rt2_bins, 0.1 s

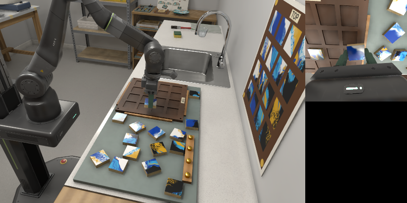R 558 64 85, -1 -1 -100, 10 -99 1, 51. Base. Camera 676 -714 642, -11 81 -58, 98 17 5

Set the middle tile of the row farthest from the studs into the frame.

0 140 147 128 128 128 124 163 128 128 128
